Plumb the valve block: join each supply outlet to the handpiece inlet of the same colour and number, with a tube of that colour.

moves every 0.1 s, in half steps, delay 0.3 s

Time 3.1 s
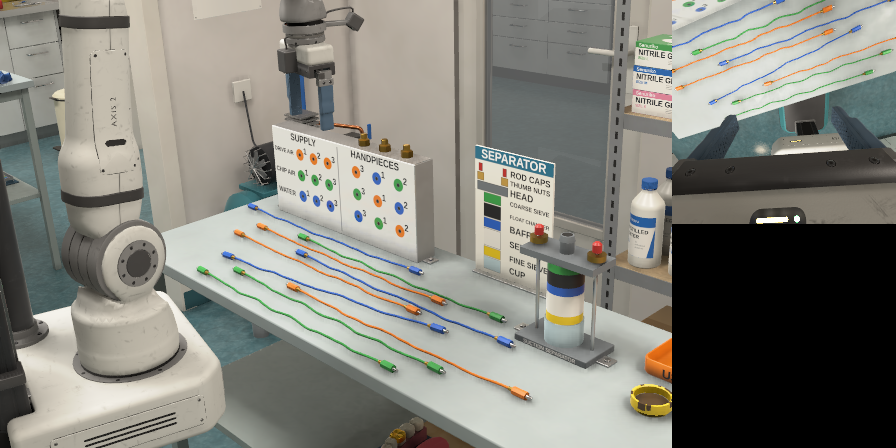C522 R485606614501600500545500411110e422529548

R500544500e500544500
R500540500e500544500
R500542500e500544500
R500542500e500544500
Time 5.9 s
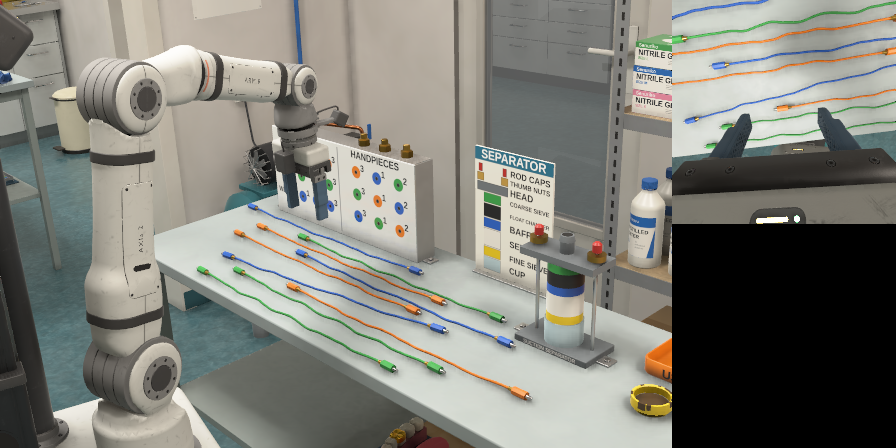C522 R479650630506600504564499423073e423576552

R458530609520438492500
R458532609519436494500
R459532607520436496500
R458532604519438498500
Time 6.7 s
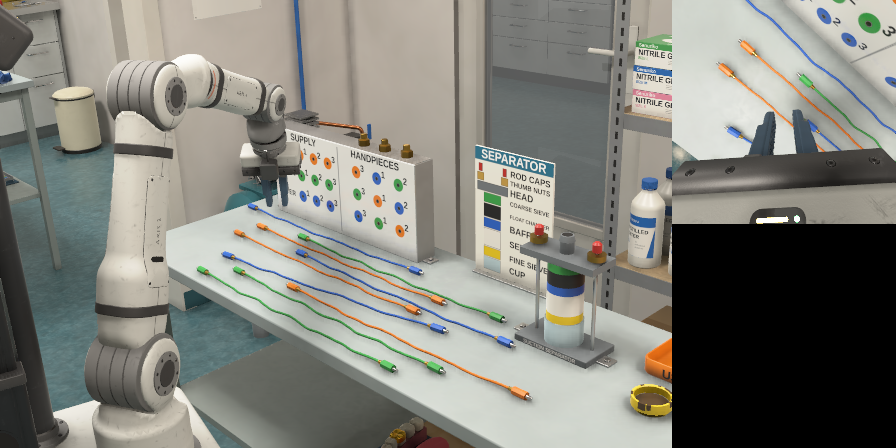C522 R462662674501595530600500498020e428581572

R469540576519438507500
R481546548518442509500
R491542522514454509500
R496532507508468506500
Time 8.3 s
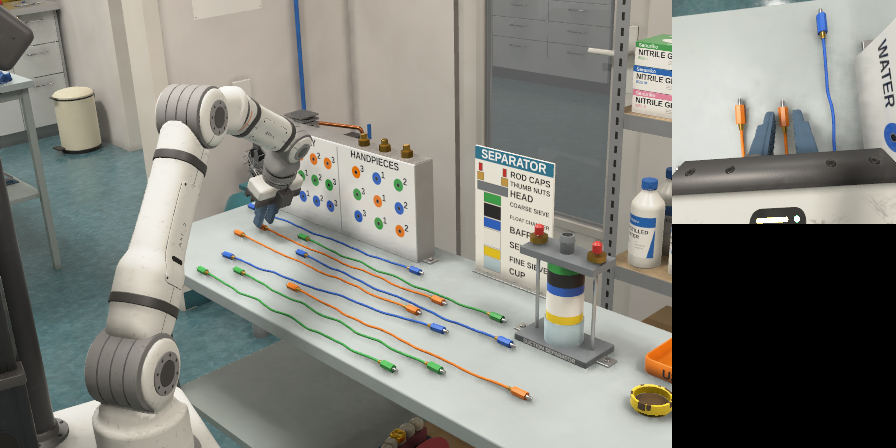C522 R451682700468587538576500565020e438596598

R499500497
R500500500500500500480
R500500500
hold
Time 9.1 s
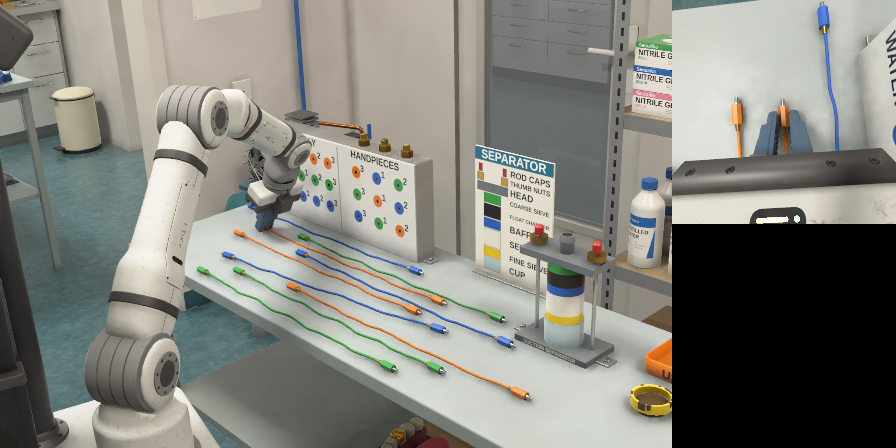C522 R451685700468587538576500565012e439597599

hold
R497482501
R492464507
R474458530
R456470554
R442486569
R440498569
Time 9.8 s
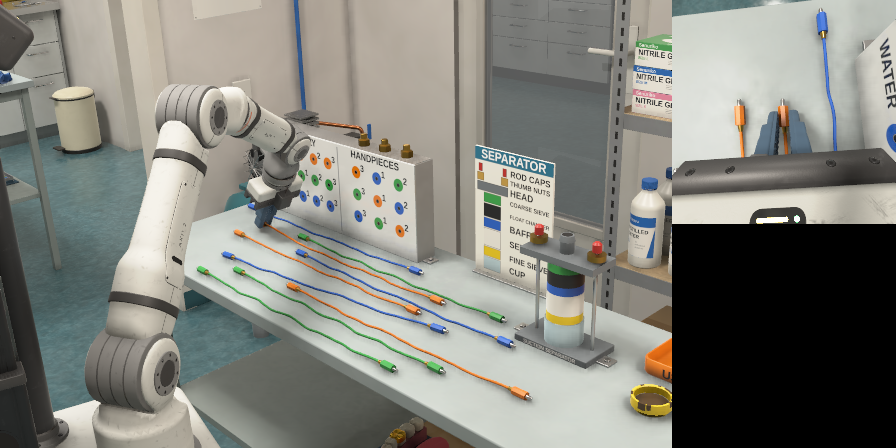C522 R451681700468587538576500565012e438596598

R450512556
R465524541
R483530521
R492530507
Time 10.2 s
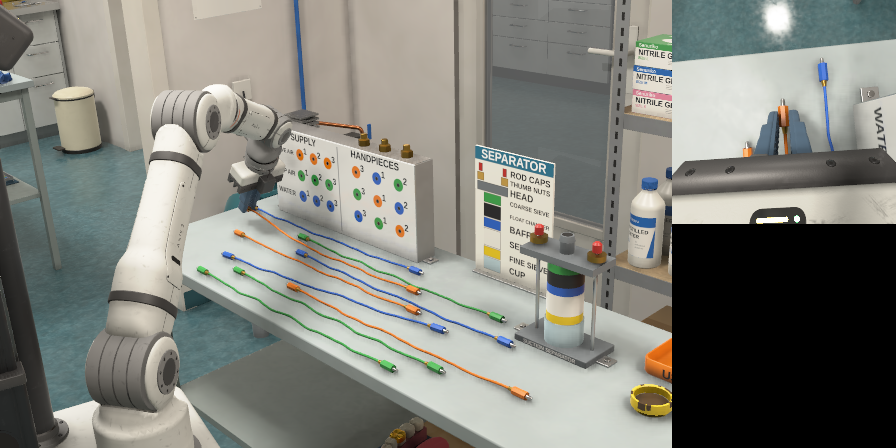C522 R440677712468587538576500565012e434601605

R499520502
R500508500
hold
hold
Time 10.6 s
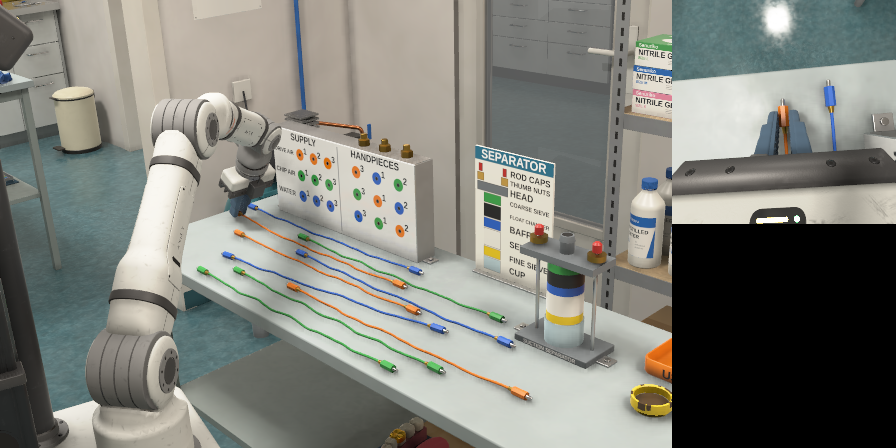C522 R436683718468587538576500565012e433605610

hold
R500500500500500500510
R500500500500500500508
hold
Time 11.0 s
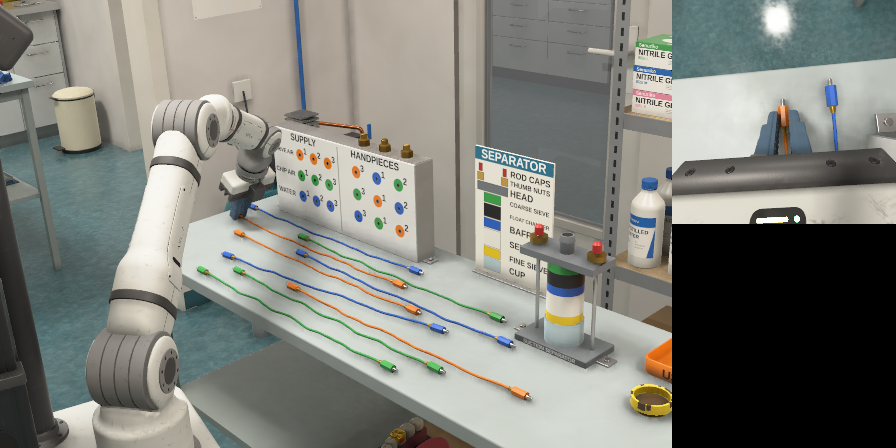C522 R436684718468587538576500565012e433605610

hold
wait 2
R505474494
R511450486
R527432462
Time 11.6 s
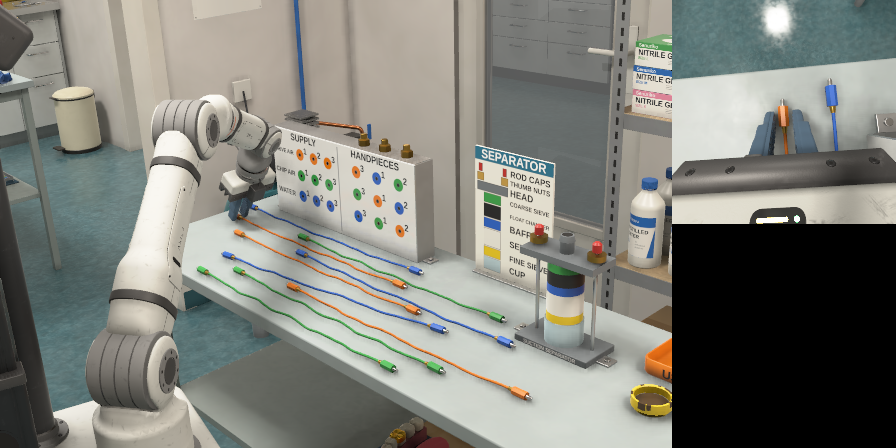C522 R436684718468587538576500565020e433605610

R541436440
R556454418
R563478408
R567494404
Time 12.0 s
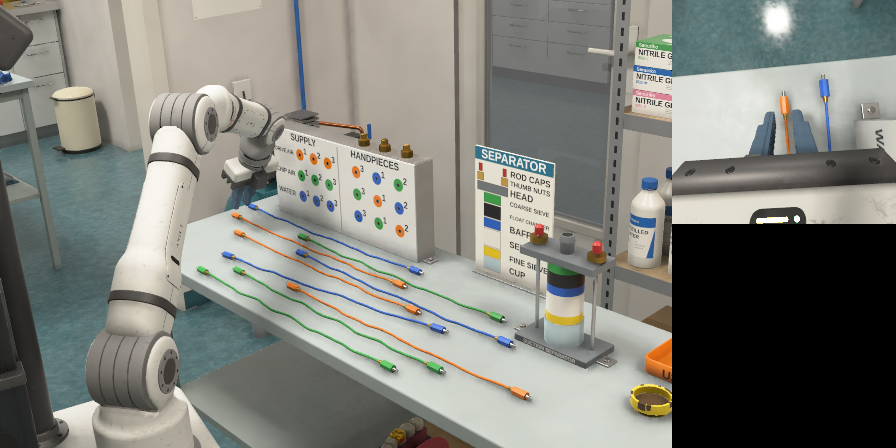C522 R439675713468587538576500565020e433601606

R566496401
R566494401
R565494403
R565496403
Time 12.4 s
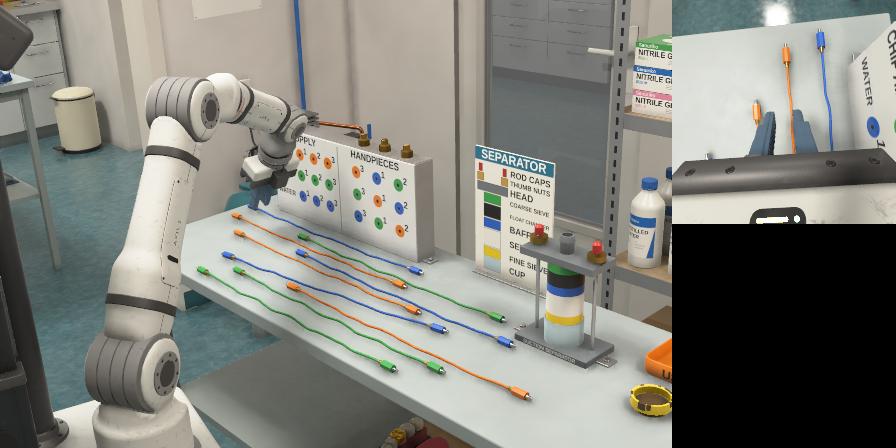C522 R452670694468586538576500565020e436592593

R565498403
R564506406
R556516416
R537530442
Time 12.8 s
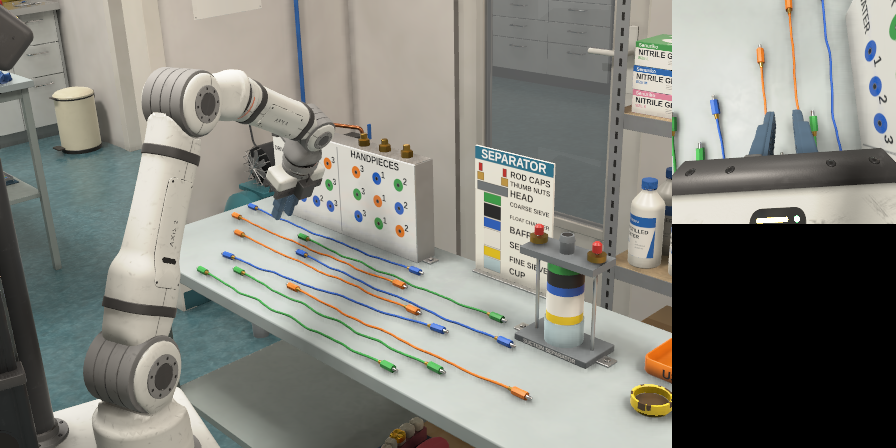C522 R465669674468586538576500565020e438586580

R519538471
R505530494
hold
hold
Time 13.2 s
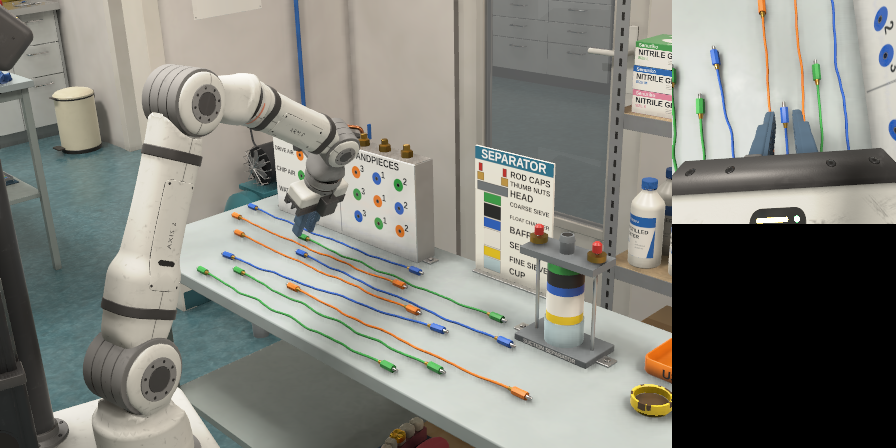C522 R475673659467586538576500565020e441583572

hold
R495514506
R490526511
R492532512
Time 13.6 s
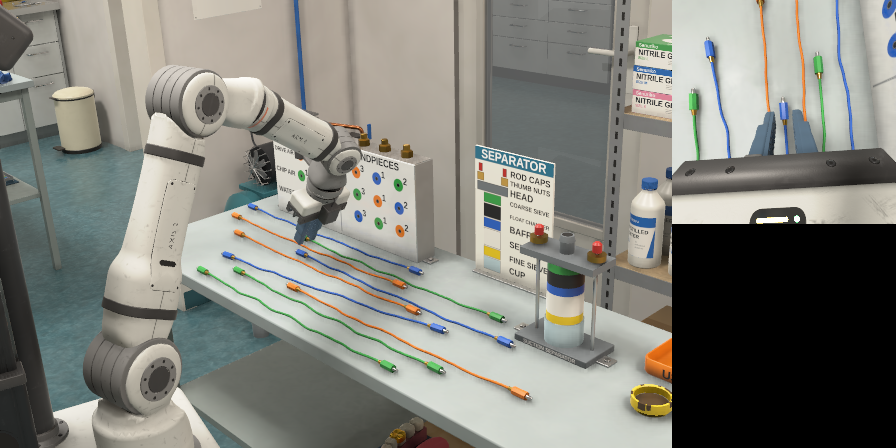C522 R475676659468587538576500565020e442584573

R496528505
R497526501
R500524500
R500514500
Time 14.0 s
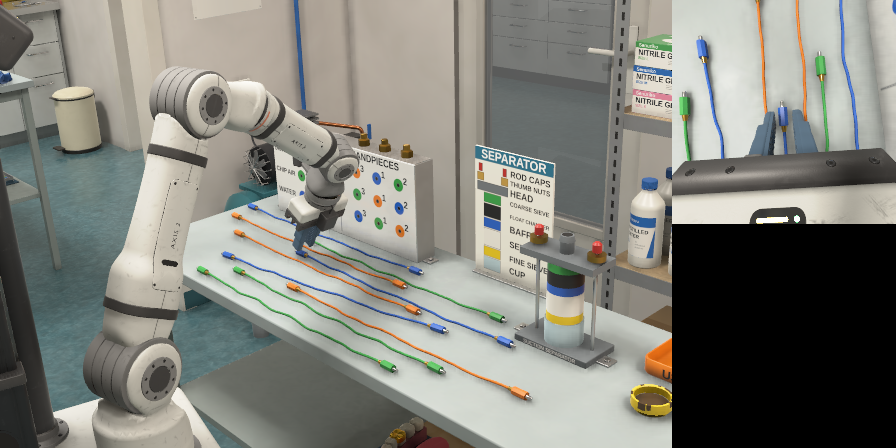C522 R474681661468587538576500565020e443585575

hold
hold
R500500500500500500481
hold
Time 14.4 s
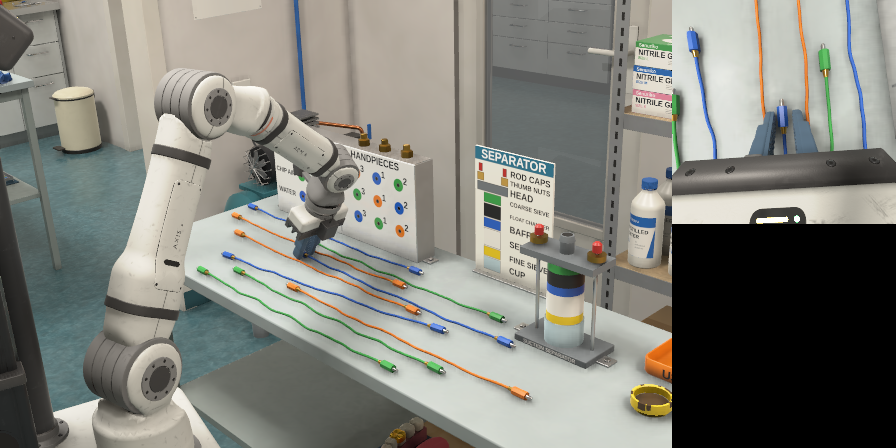C522 R474685661468587538576500565020e444586577

hold
hold
hold
hold
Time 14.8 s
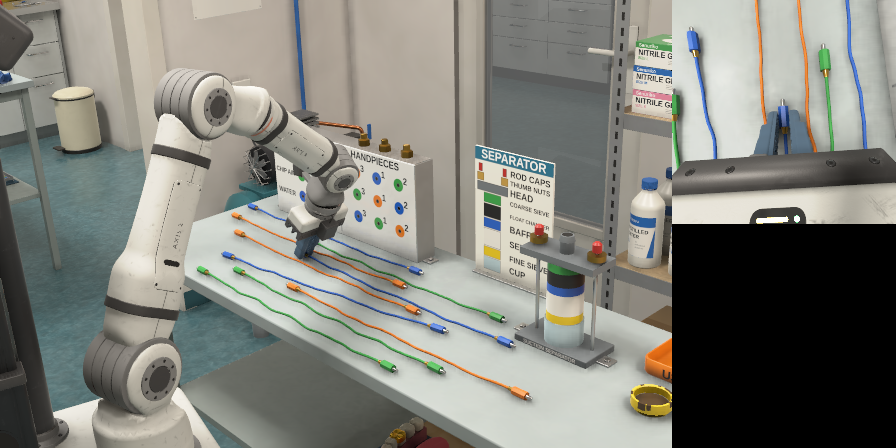C522 R474685661468587538576500565012e444586577

R500480500500508500500
R501458503500516500500
R497434510500530500500
R495430520500542500500
R486446538500552500500
R479468552500558500500
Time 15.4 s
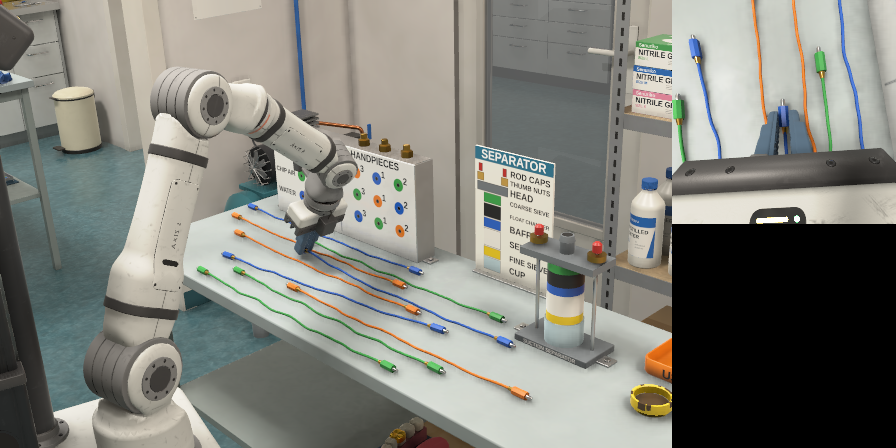C522 R474681661470587540579500561012e442585575

R474488563500560500500
R474492563500560500500
R472492562501560498500
R471492564500560500500
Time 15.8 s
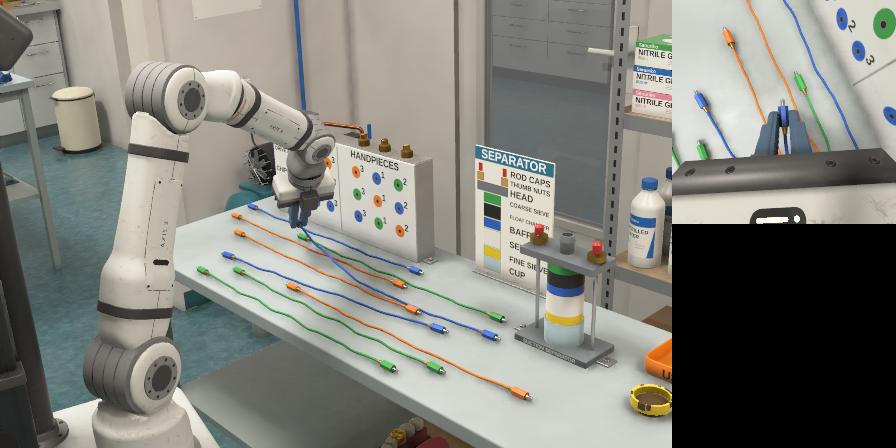C522 R471670668484587547595500531012e434581570

R471492564500560500500
R474494563500562500500
R475494561500562500500
R476498557500560500500
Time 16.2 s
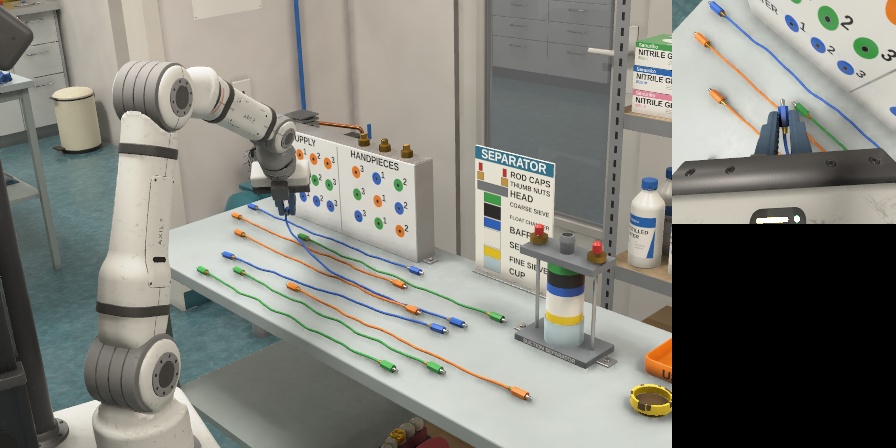C522 R466669681506587549599500489012e429582574

R491508551500558500500
R504520542501556498500
R515524529502544501500
R514522518502530501500
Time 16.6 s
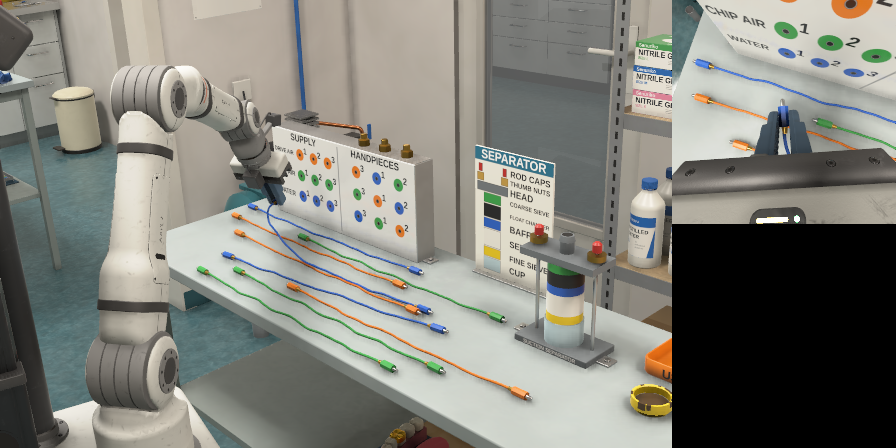C522 R461667693525587543586500450012e426585584

R511512505
hold
R500500500
hold
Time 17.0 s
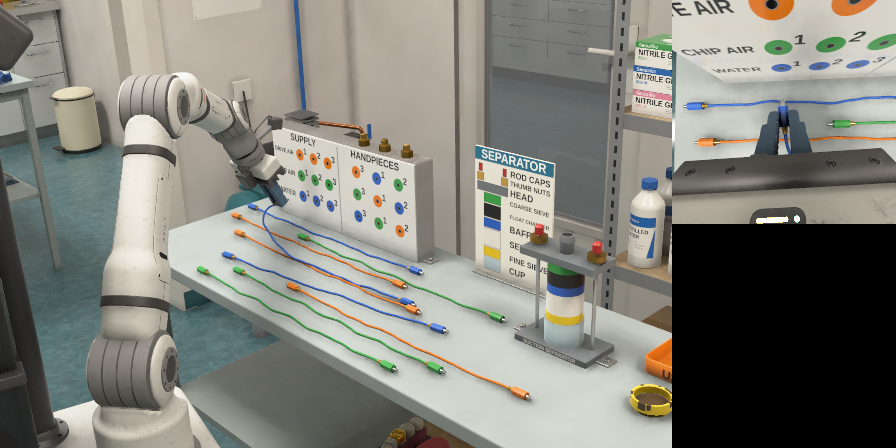C522 R462672700537587533567500426012e425591594

R503500504
R514500513500502500500
R526500524
R531500528
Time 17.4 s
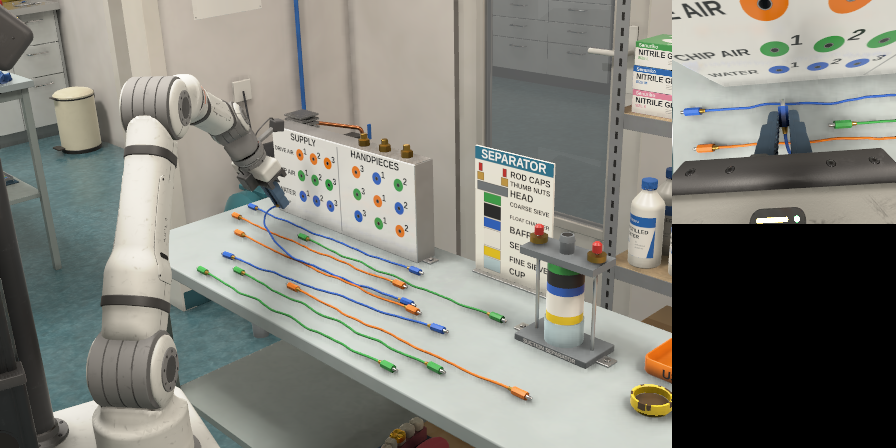C522 R463672700538587533566500424012e425592595

R527498527501500498500
R524498523502500496500
R525502521502500496500
R526502519504500497500
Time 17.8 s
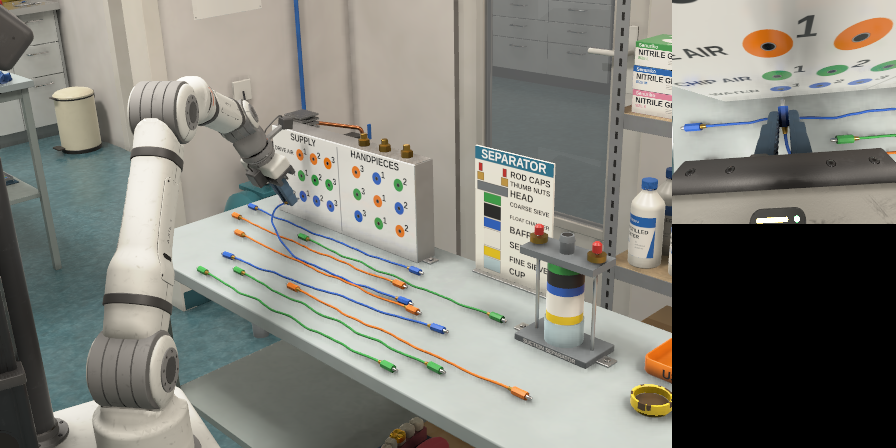C522 R468672705538587532565500424012e427594599

R530502521504500495500
R526502519
hold
hold
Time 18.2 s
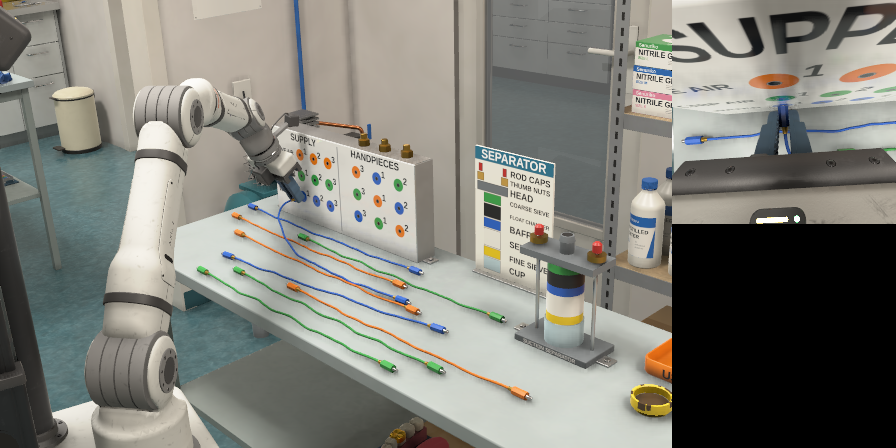C522 R471672708539586533565500424012e429597602

R516502512
R510502507504500497500
R504500502503500499500
R498500499
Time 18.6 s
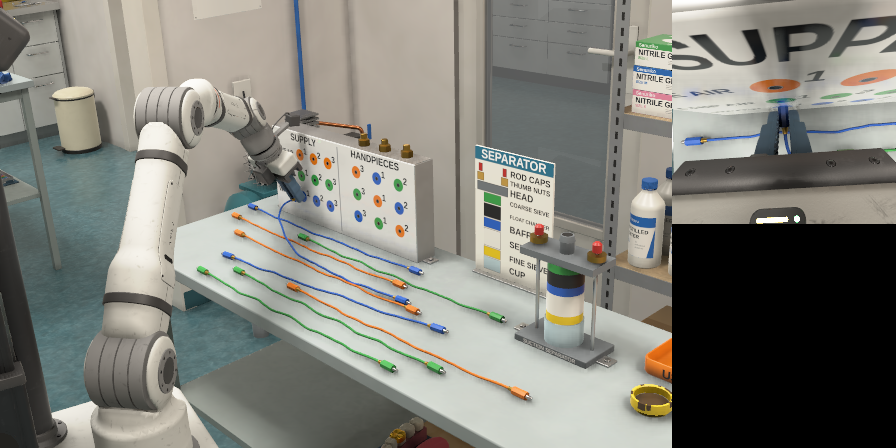C522 R471672708539586532565499424012e429598603

R496500498500500500500
R496500498500500500500
hold
hold
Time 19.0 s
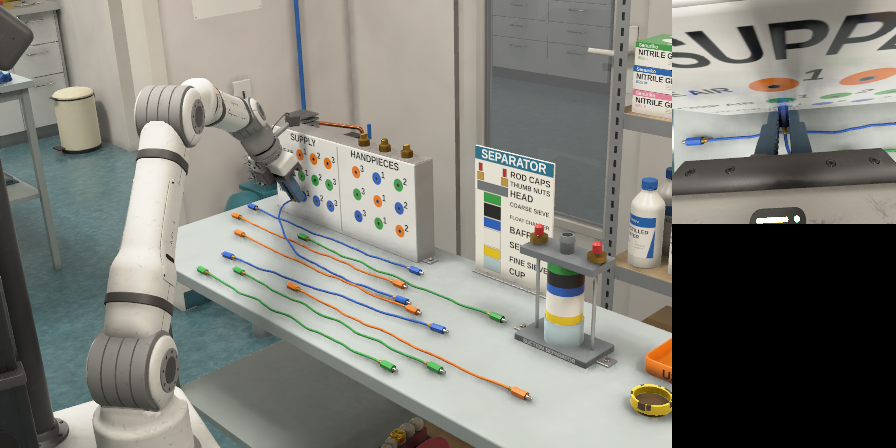C522 R471672708539586533565500424012e429597602

R496500498499500502510
R496500498499500502508
hold
hold
hold
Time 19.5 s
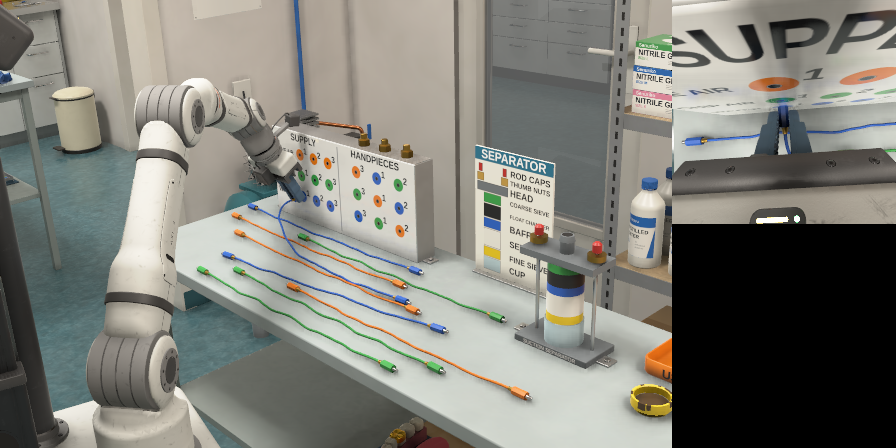C522 R471672708539586533565500424012e429597602

hold
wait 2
R492484494500492500500
R483468485500482500500
R476452473500468500500
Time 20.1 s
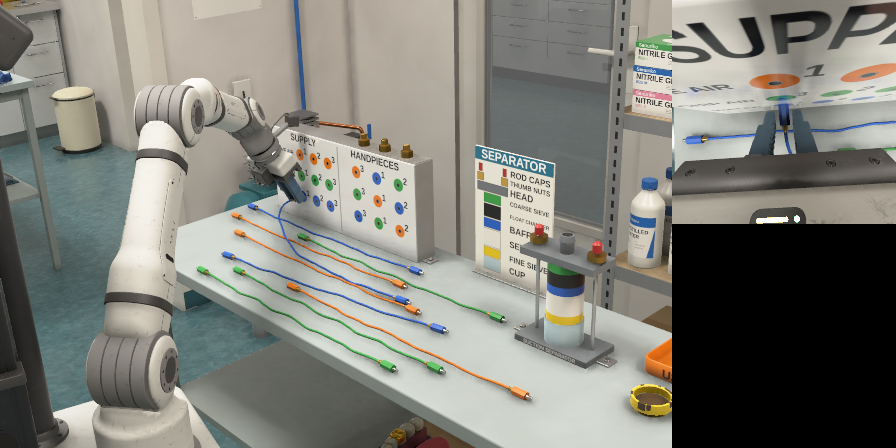C522 R470672708538586533565500424020e429597602

R476452466500456500500
R492468463500448500500
R506490461502444501500
R517506460500442500500
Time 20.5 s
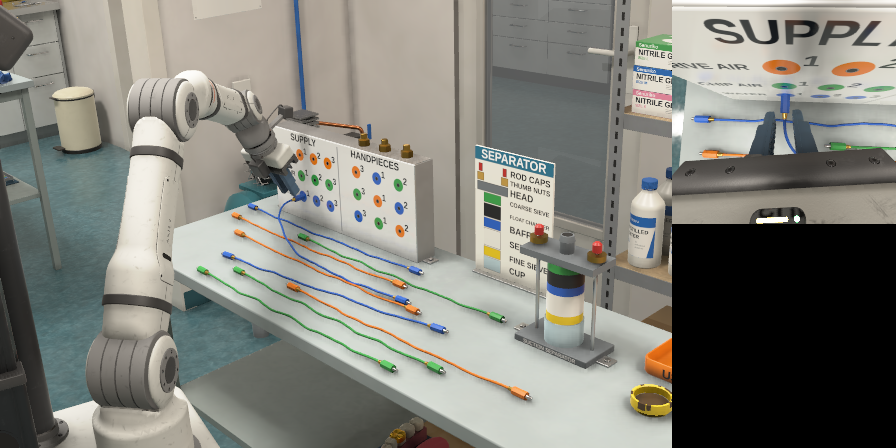C522 R467666704533586538576500435020e428593596

R519510460500440500500
R519512460500440500500
R521512461499440502500
R519510460500440500500
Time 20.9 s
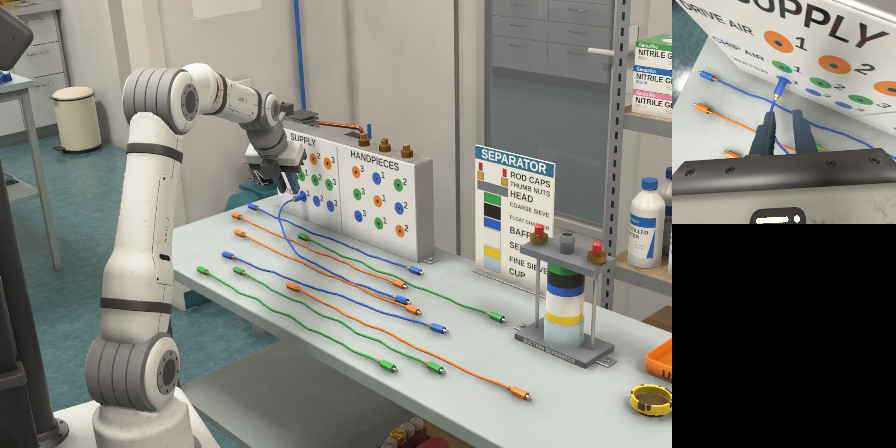C522 R468664696516586548595500469020e430587585

R517512460500440500500
R517514460500440500500
R517516461500440500500
R513528469500442500500
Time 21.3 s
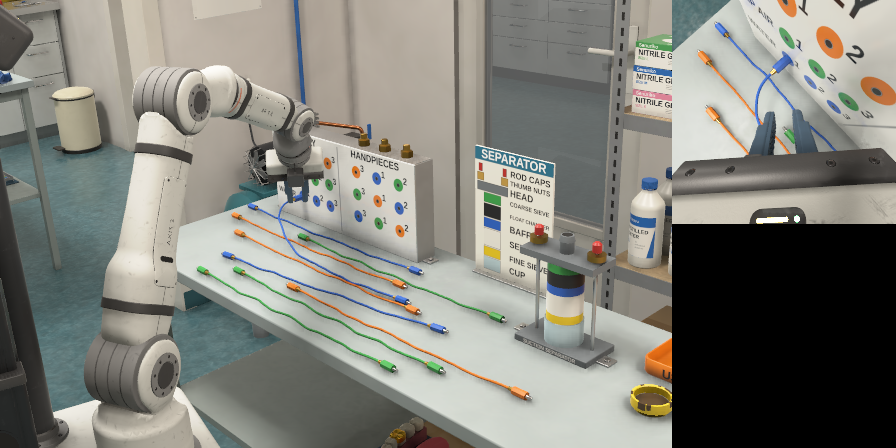C522 R472666688495586550599500510020e435586581

R509538478498446499500
R503540488498458499500
R500532496500472500500
R499516497
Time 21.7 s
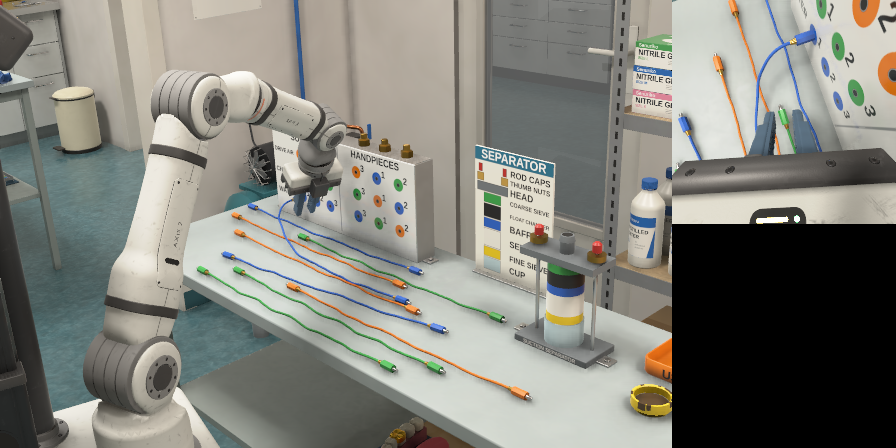C522 R475671681475586544587500549020e441588582

R501506498500496500500
hold
hold
R496512507500498500500
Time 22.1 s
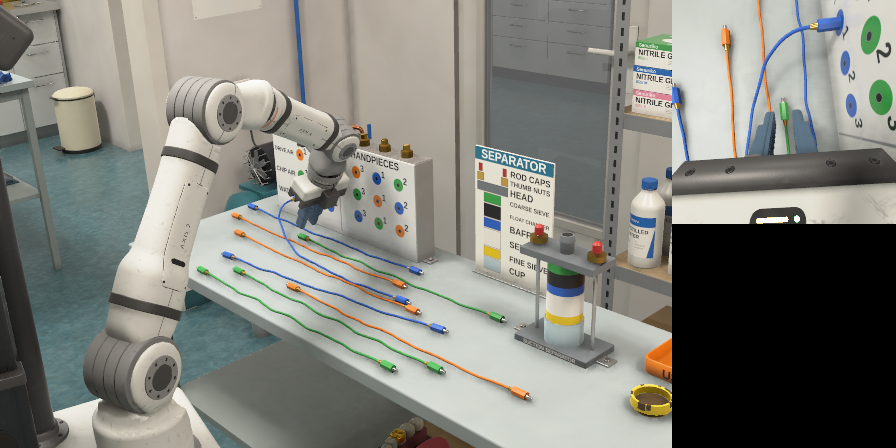C522 R475676680468587539578500563020e446591586

R492524512
R492532512500498500500
R496530505500498500500
R499526502
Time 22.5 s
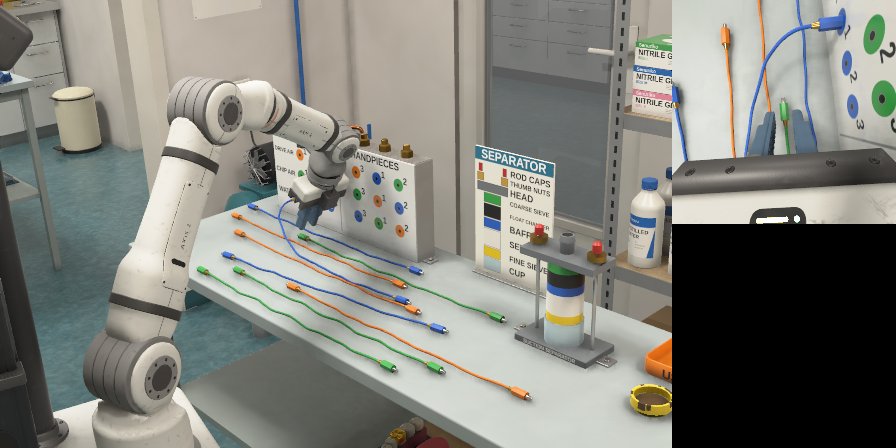C522 R475678681468587538577500564020e446591587

R500524500
R500514500
hold
hold
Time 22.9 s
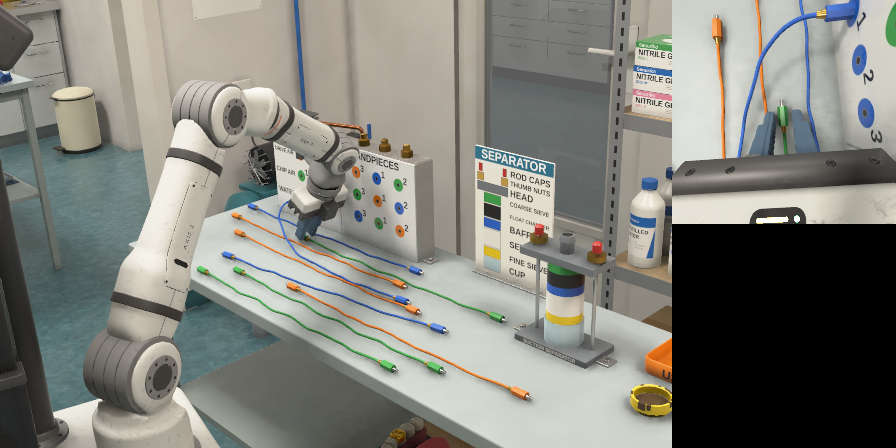C522 R474684682468587538576500565020e447594589

R500500500500500500481
hold
hold
hold
hold
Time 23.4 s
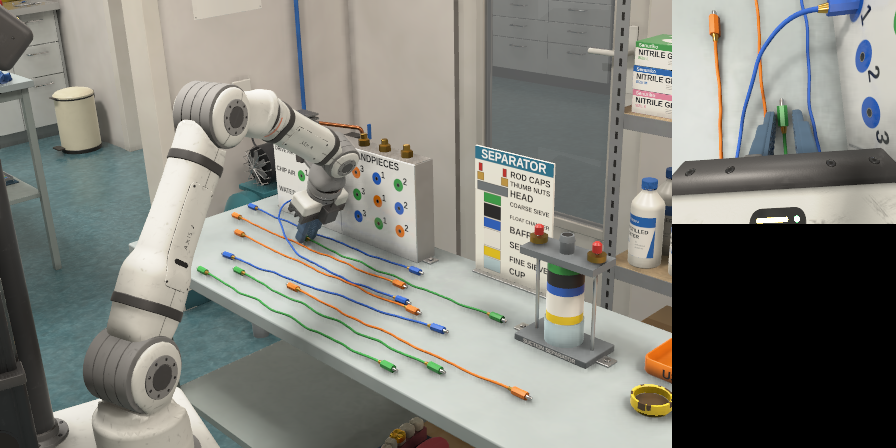C522 R474685682468587538576500565019e448594590

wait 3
R494482495500508500500
R486462491500516500500
R478434487500530500500
R473424491500540500500
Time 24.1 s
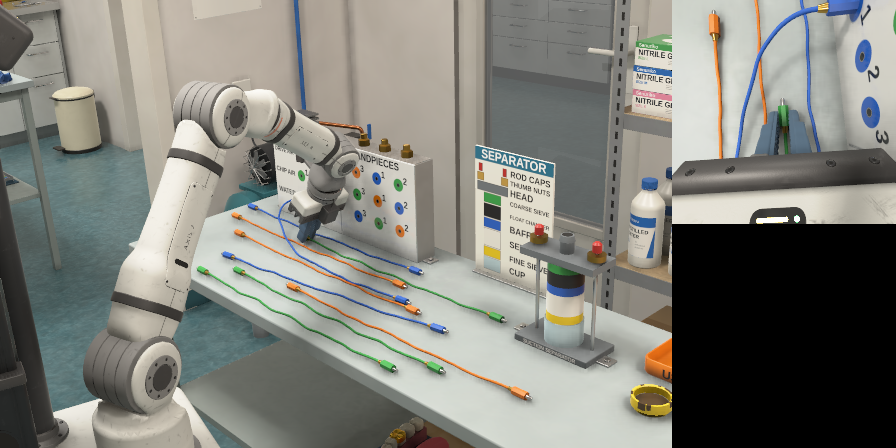C522 R474685682468587538576500565011e448594590

R473432505498550499500
R476452522498556499500
R479468534500560500500
R480472537500560500500
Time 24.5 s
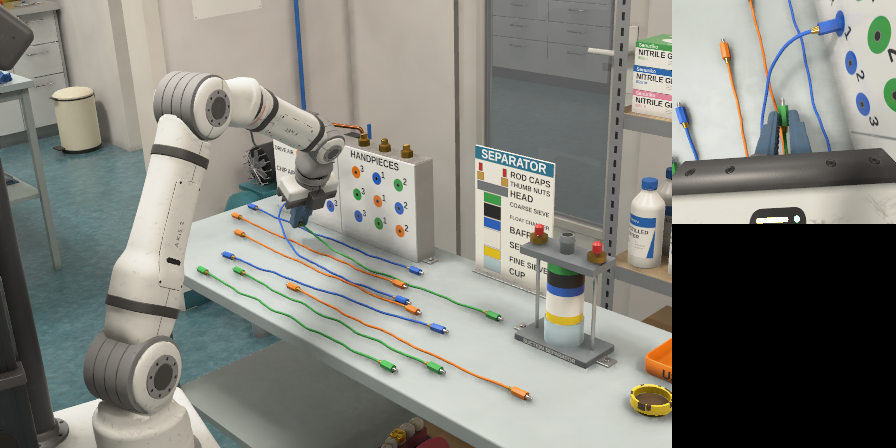C522 R470674680475586544587500549011e440587582

R480470537500560500500
R480472537500560500500
R479472534500562500500
R481470535501562498500
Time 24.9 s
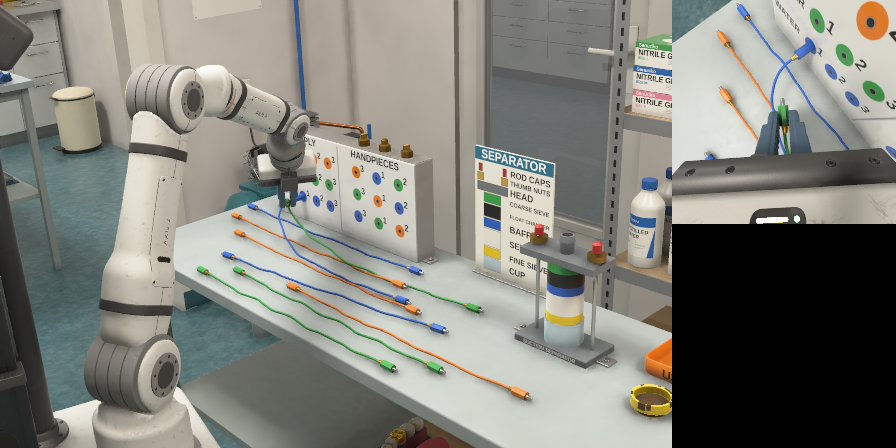C522 R466666685495587549599500511011e432584578

R481474535500562500500
R483478534500560500500
R496494531500560500500
R507508530501556498500
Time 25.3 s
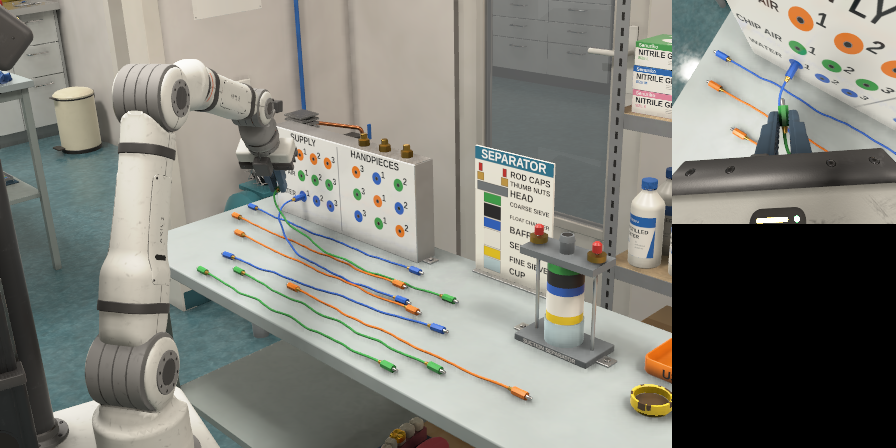C522 R462660692516587547595499469011e427584580

R515520523503544499500
R514520516502528501500
R511512505500514500500
R504504502500506500500
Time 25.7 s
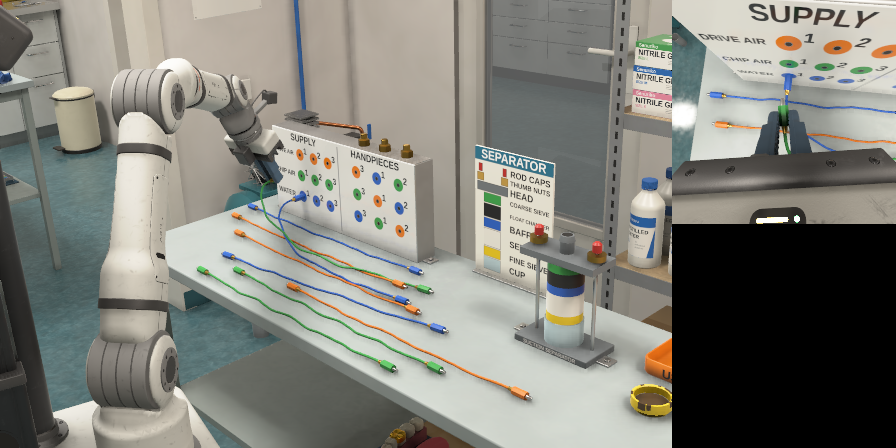C522 R461658699534587537575499434011e424588589

hold
hold
hold
R514500511
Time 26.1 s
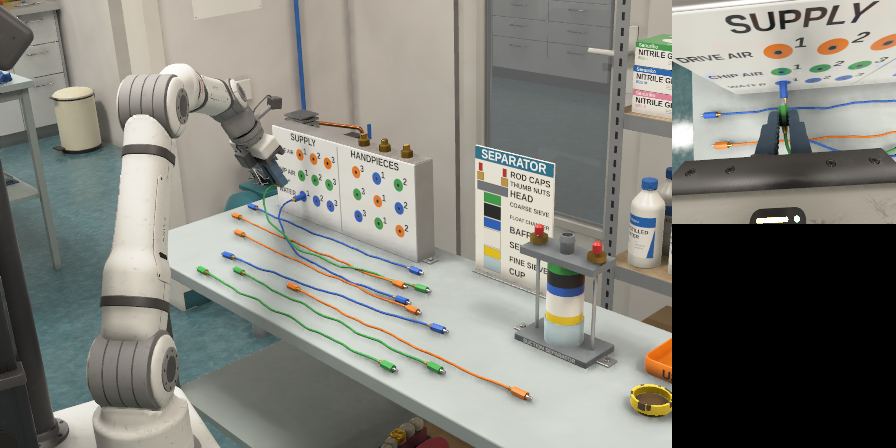C522 R463661701538586533565500424011e424590593

R529498523
R533500527
R527500522
R523500518501500498500
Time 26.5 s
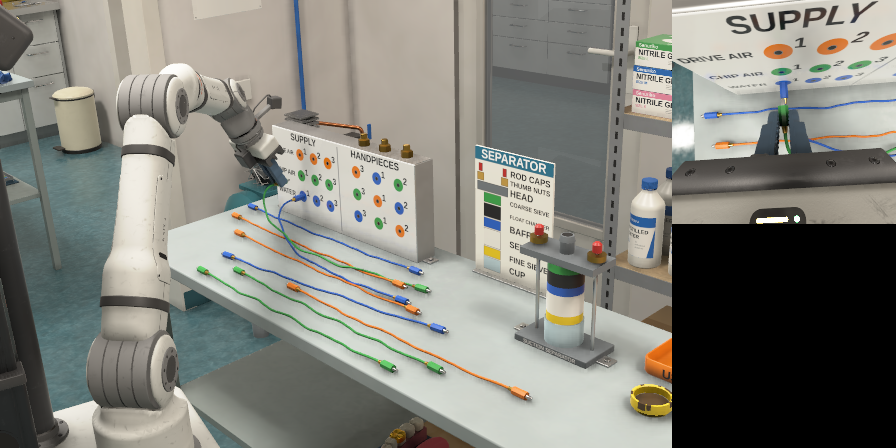C522 R463660702538586533565500424011e425591594

R524502519502500496500
R526502519504500497500
R531502524504500495500
R531502524
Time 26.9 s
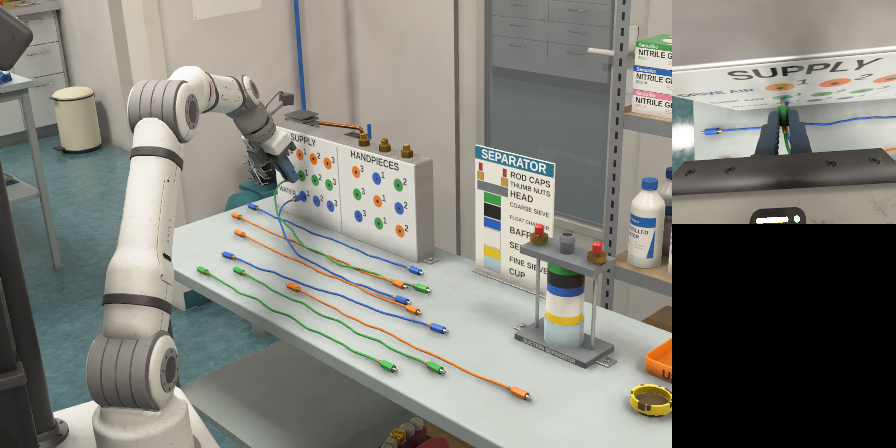C522 R469660706539586533565500424011e428594598

hold
hold
hold
R516502512506500496500
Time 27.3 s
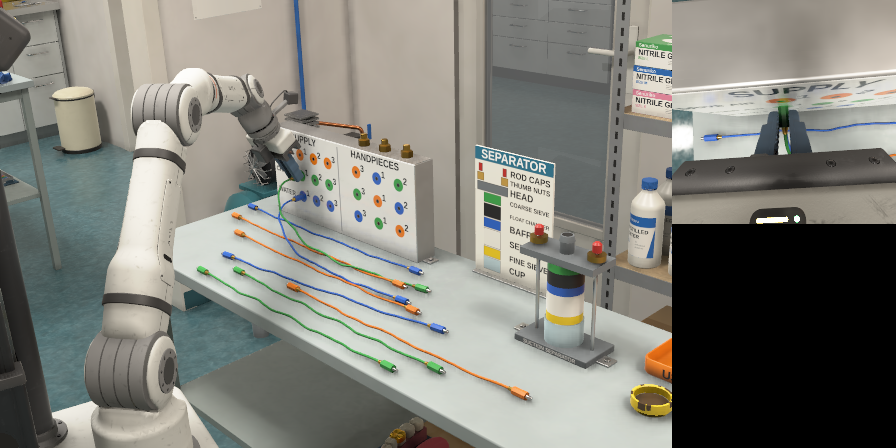C522 R471660708539586532565499424011e429596601

R510500507504500497500
R503500504503500499500
R498500499
R496500498500500500500
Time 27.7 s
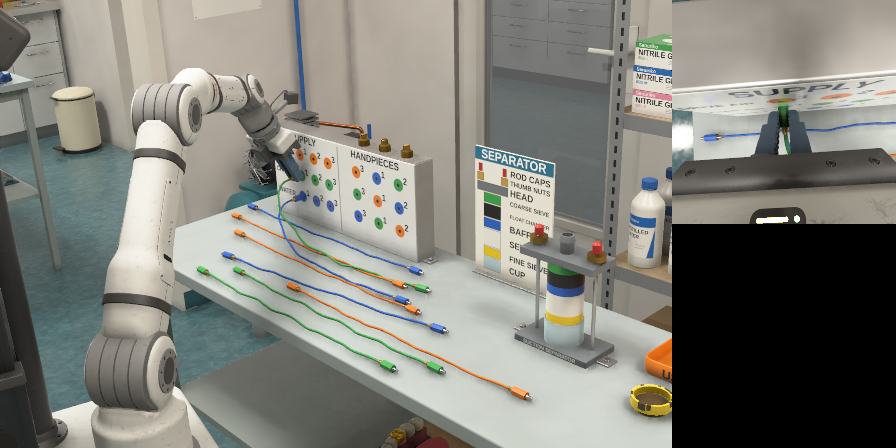C522 R471660708538586532565500424011e429596600

hold
hold
R496500498500500500510
R496500498500500500509
hold
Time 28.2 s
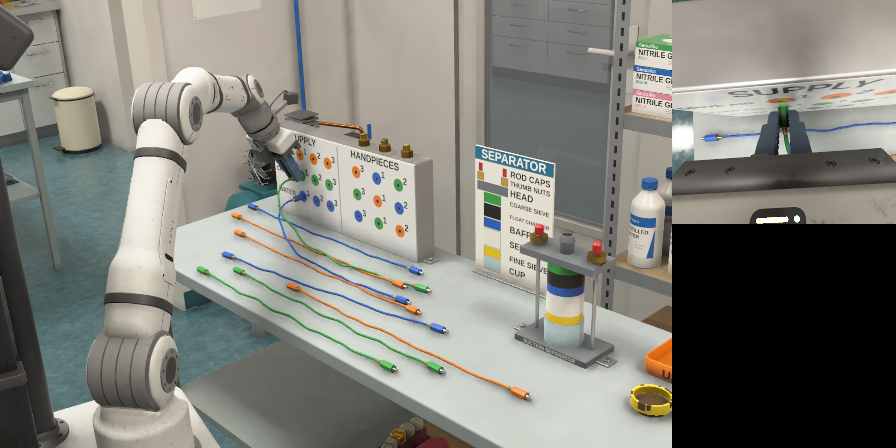C522 R471660708539586533565500424011e428595600

hold
hold
hold
R491480491500506500511
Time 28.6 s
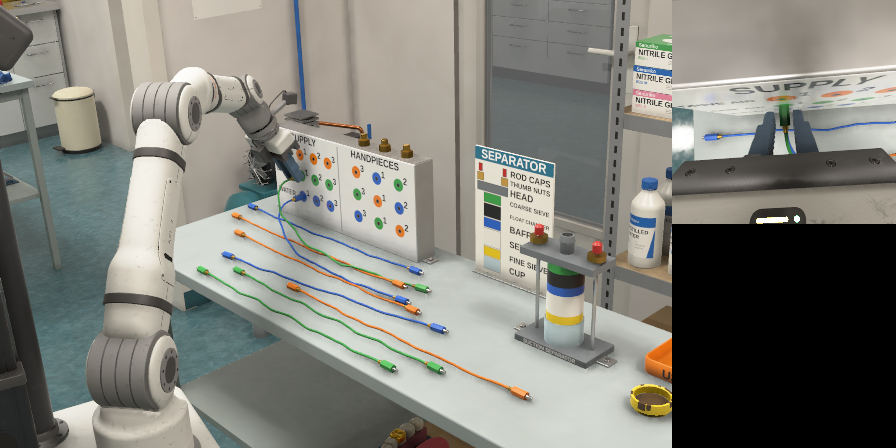C522 R470660708539586533565500424020e428595600

R485462477500514500500
R494452448501524498500
R519462425501530498500
R547486412501530498500
R569508409501528498500
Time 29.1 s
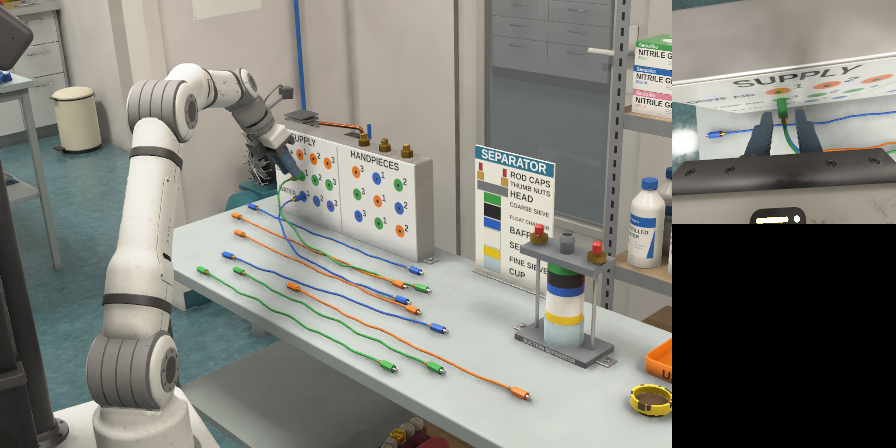C522 R469656705541586530560500420030e427594598

R580524410501528498500
R581524411502528496500
R580524410499526497500
R580524410499526497500
